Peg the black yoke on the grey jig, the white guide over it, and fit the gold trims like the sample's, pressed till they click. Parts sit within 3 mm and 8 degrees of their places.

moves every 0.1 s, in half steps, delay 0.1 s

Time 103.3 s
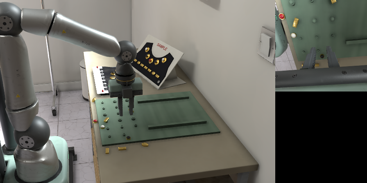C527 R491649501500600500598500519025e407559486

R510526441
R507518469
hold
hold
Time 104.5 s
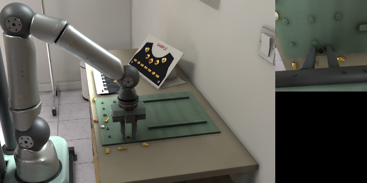C527 R493664490500600500598500519025e416559484

R500500500500500500475
hold
hold
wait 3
R500472504
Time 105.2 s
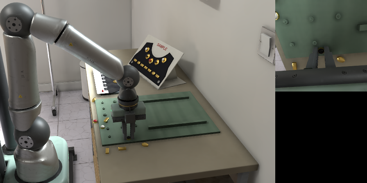C527 R493664490500600500598500519014e416559484

R497446515
R490440550
R486448586
R482466609
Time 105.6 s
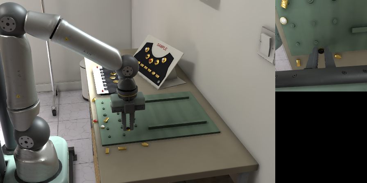C527 R492654498501600499598500519014e409559485

R481484618
R481496623
R478500622
R480500621
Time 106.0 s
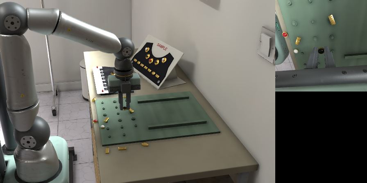C527 R488650520500600499598500519014e411559486

R481500623
R481502623
R480502621
R480500621
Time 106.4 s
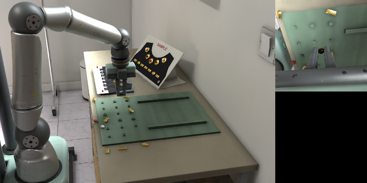C527 R483650551500600499598500519014e425560492

R481500623
R480502621e575524549
R480502621
R482506620
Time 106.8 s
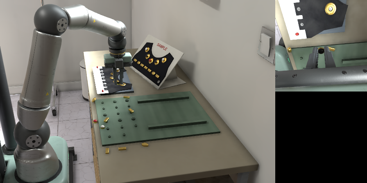C527 R479650574500600499598500519014e438563500

R482512616
R485522592
R489526560
R495518530
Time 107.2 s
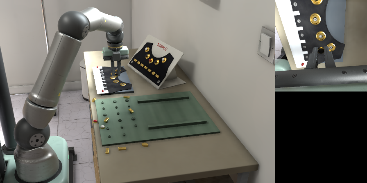C527 R475654600500600499598500519014e450573518

hold
hold
hold
R500514500
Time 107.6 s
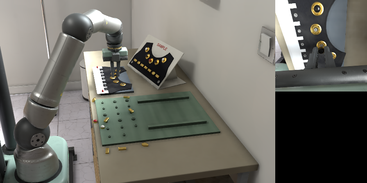C527 R475655603500600500598500519014e451574518

R501530502
R501530502
R500520500
R499514498
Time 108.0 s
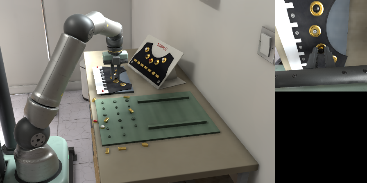C527 R475660603500600500598500519014e452575520

R500512500
R500516500
R500520500
R500526500
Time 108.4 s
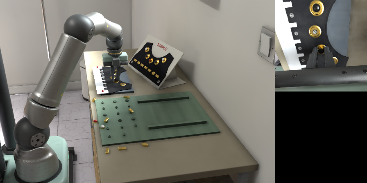C527 R475661603500600500598500519014e452575520

R500528500
R500528500
R500524500
R500516500
R500506500
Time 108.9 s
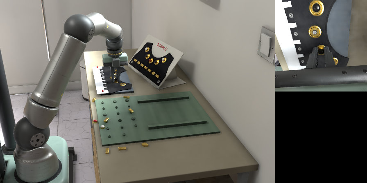C527 R475662603501600500598499519014e452575520

R500498500
R500492500
R500490500
hold
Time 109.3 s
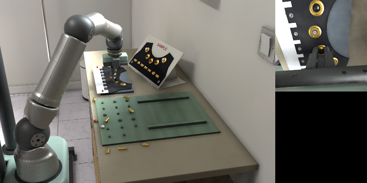C527 R475661603500600500598500519014e452575520

hold
hold
R500506500
R500510500500500500510
R500508500500500500507
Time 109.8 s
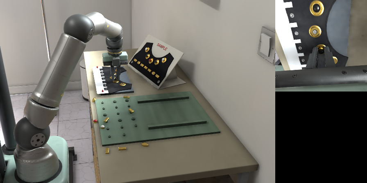C527 R475661603500600500598500519014e452575520

hold
hold
R500498500
R500484500
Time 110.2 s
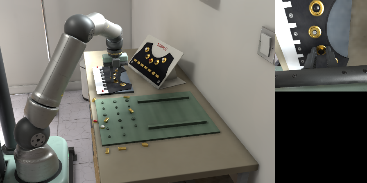C527 R475662603500600500598500519021e452575520

R500472500
R500480500
R499494498
hold
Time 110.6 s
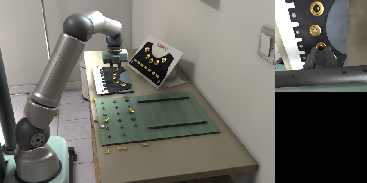C527 R475658602500600500598500519021e451574519

hold
R500500500500500500479
hold
hold
hold
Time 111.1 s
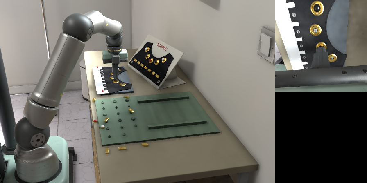C527 R475658602500600500598500519000e451574519

R500502500
R500508500
R500512500
hold
hold
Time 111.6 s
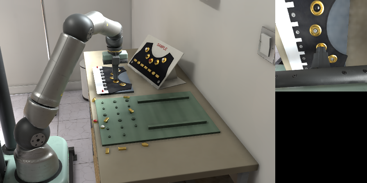C527 R475659602500600500598500519000e451575519

hold
R500514500
R500522500
R500530500
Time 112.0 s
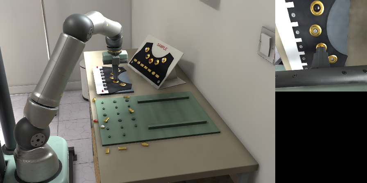C527 R475659602500600500598500519000e451575519

R500534500
R500536500
R500534500
R500524500
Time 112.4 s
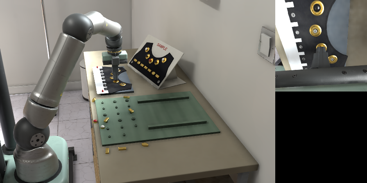C527 R475659602501600501598499519000e451574519

R500514500
R500508500
R500504500
hold
hold
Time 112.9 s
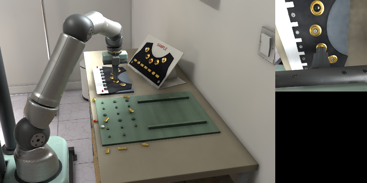C527 R475659602500600500598500519000e451575519

R500478496
R500456491
R499464494e480488492
R501490497500498500500e474492507
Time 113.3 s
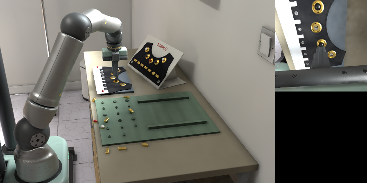C527 R475653601500600500598500519000e449573517

Re472492510
R500500500500500500500e472494512
Re472496512
Re472496512
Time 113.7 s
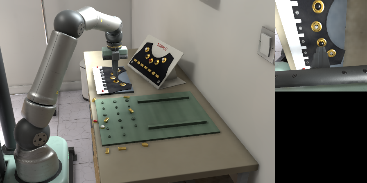C527 R475653601500600500598500520000e443571520

R499490476500498500524
R497472434500496500500
R495466399500494500500
R493480388500492500500
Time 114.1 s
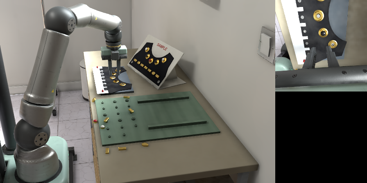C527 R474649592500600500598500522024e438568515

R493494384500492500500
R492498382498490501500
R491500383498490501500
R493500384498488501500
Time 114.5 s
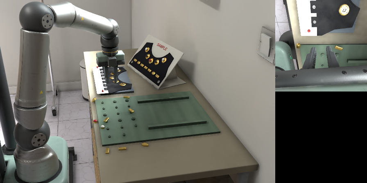C527 R472647566500600500596500529024e425561497

R493500384500488500500
R493500384500490500500
R492500382497490499500
R493502384498490501500e441504447
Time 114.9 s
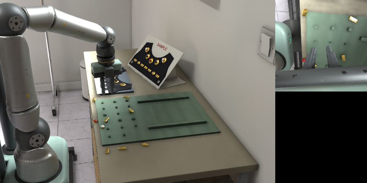C527 R470648537501600501593499537024e406559481

R493504384498492501500
R492508385498492501500
R494516402497494499500
R497524429497496499500
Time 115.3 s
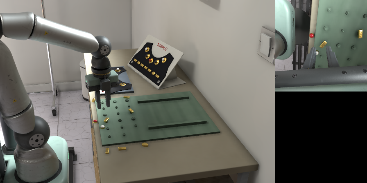C527 R469650513500600501590499543024e394561471

R498522458498496501500
R500510482
hold
hold
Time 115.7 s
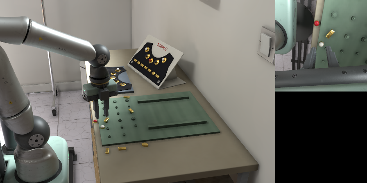C527 R468653507500600500590500545024e392561471

R500530500
R500556500
R502554499
R500538500
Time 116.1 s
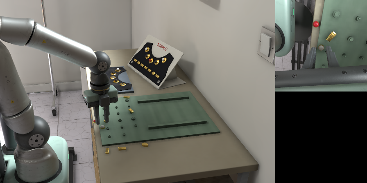C527 R469661507500600500590500544024e396560473

R500520500
R500506500
hold
R500500500500500500476
hold
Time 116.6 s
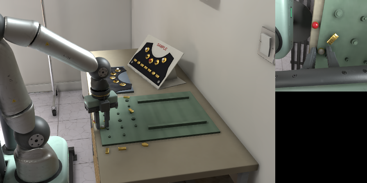C527 R469664507500600500590500544024e398560474

hold
hold
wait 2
R500472504500502500500
R504444516
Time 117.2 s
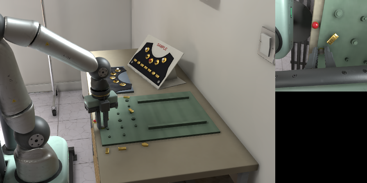C527 R468664507500600500590500544015e398560474

R509438552500504500500
R516450591500506500500
R517468615500508500500
R518486621500510500500
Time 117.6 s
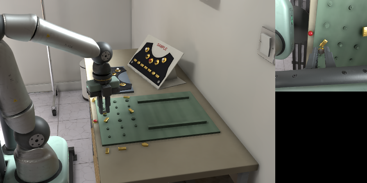C527 R471651522500600499591500541015e402559477

R520496625500512500500
R521500627502512499500
R520502625502512499500
R520502625502512499500
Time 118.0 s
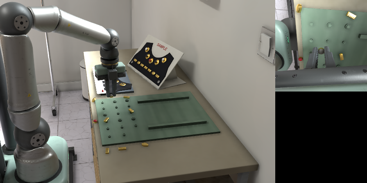C527 R475650546500600499594500533015e415559487

R522502624502512499500
R522502624502512499500
R522506624502510499500
R520512620502508499500
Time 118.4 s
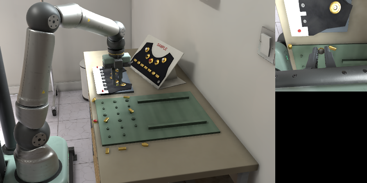C527 R480650577500600499597500524015e435564507

R516522595502506499500
R513528563502504499500
R507518530
R503506510
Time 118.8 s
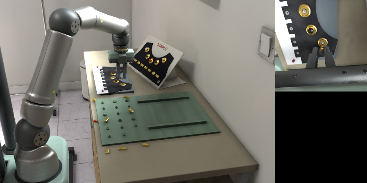C527 R483655595500600500598500520015e442571519

R500500500500500500500
R502500499
hold
hold
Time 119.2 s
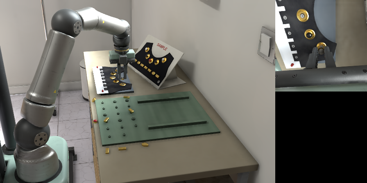C527 R483655595500600500598500520015e442571519

hold
R500516500
R500530500
R500528500
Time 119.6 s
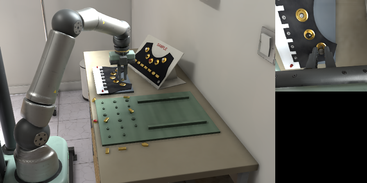C527 R483658595500600500598500520015e443571520

R499520498
R500514500
R500514500
R500516500
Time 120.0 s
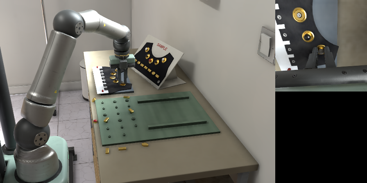C527 R483661595500600500598500520015e443572520

R500522500
R500526500
R500530500
hold
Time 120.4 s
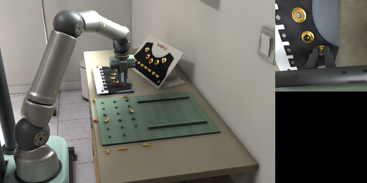C527 R483662595501600500598499520014e444572520

hold
R500514500
R500506500
R500498500
R500492500
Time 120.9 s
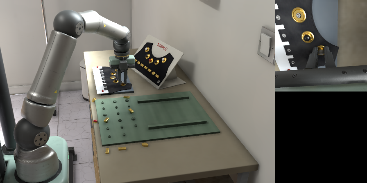C527 R483662595500600500598500520014e444572520

R500490500
hold
hold
hold
R500506500
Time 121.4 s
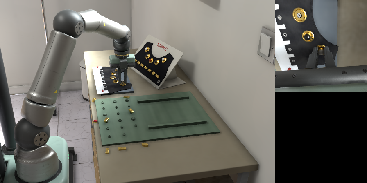C527 R483660595500600500598500520014e443572520

R500510500500500500510
R500506500500500500507
R500500500
R500486500
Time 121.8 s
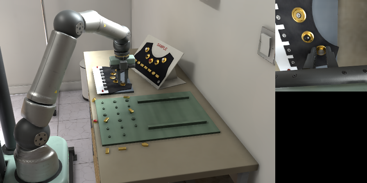C527 R483662595500600500598500520021e444572520

R500474500
R501478497
hold
hold
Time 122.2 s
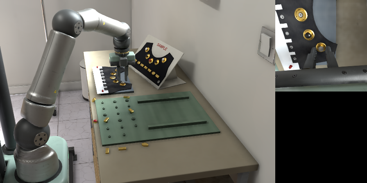C527 R483658595500600500598500520021e443571519

R500502500500500500479
hold
hold
hold
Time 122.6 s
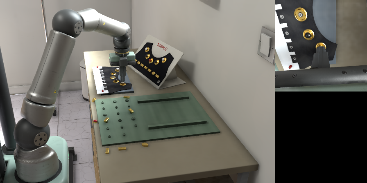C527 R483658595500600500598500520000e443571519

hold
R500506500
R500512500
hold
R500504500
hold
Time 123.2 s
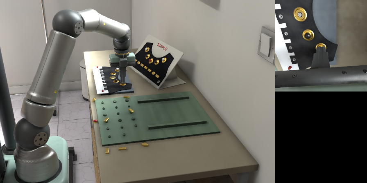C527 R483659595500600500598500520000e443571519

hold
R500514500
R500522500
R500530500
R500536500
R500536500
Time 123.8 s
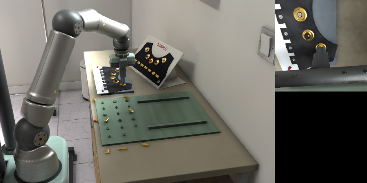C527 R483659595501600501598499520000e443571519

R500534500
R500524500
R500514500
R500508500
R500504500
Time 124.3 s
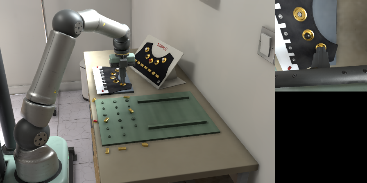C527 R483659595501600500598499520000e443571519

hold
hold
R497476490500504500500
R492452472500512500524
R479450434500532500500
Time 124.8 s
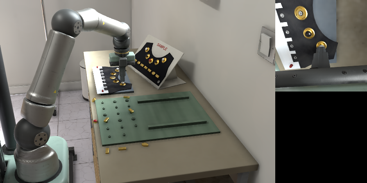C527 R482654592500600500599500516000e441569516

R468468400500552500500
R463482382500566500500
R462494380500576500500
R463500377500582500500
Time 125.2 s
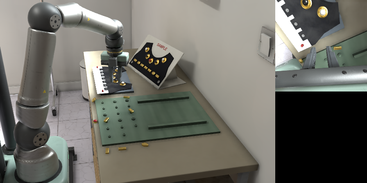C527 R475650568501600500595499468024e425561498

R460500376499586503500
R461500378499586503500
R464502379498582501500
R463506377498576501500
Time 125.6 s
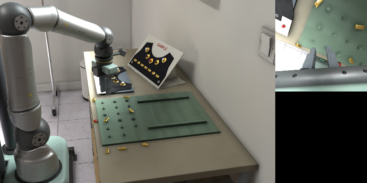C527 R467650544500600501563500422024e412558484

R463512382498566501500e419514432
R469520406498548501500
R480526436498530501500
R490518469498516501500e487506484
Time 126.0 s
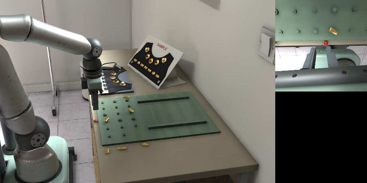C527 R460653522500600501523501403024e395561470

R497504490
hold
hold
R500530500
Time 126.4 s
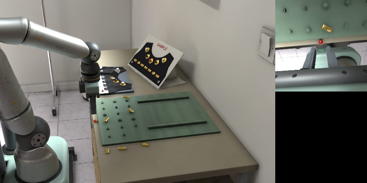C527 R459654519500600500519500402024e393562468

R500558500
R500556500
R500538500
R500520500
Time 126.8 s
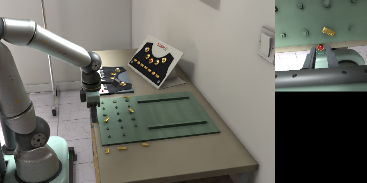C527 R459665519500600500519500402024e398560472

hold
hold
R500500500500500500476
hold
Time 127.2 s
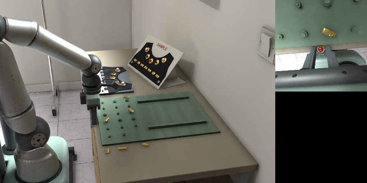C527 R459666519500600500519500402014e398560472

hold
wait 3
R501474502
R501448511
R503436541
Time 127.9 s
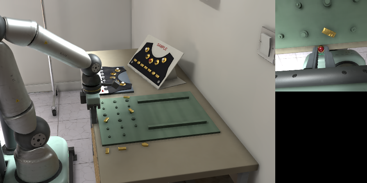C527 R459662520500600500519500402014e396561471

R508438575
R511456598
R511476612
R512492618
